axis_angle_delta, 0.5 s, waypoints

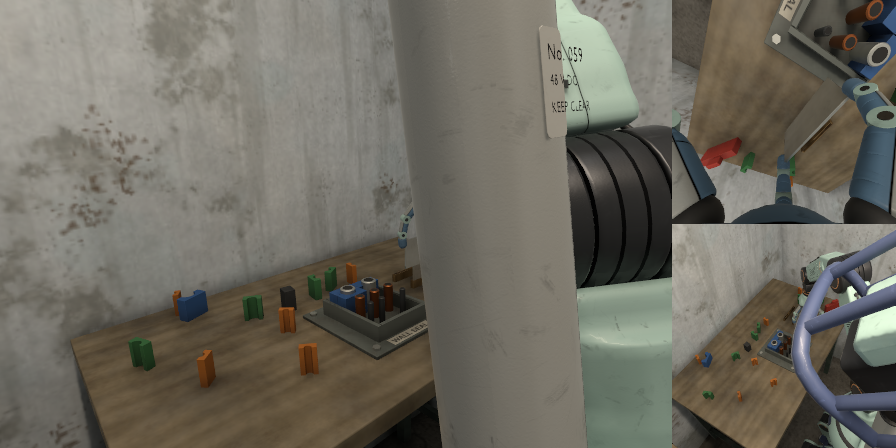R 378 -336 148, 0 1 -100, 100 1 0, 142, tips 0 -112 126, 65 38 146, -65 37 146. Base. Camera -151 341 397, 77 -59 -24, -62 -78 -6

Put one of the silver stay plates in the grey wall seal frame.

position: 0.1 0.0 0.0; rotation: -0.71 0.70 0.01 0.2; index: -1.4 -0.2 0.3; middle: 1.4 -0.2 0.3
base: -2.8 2.2 0.0
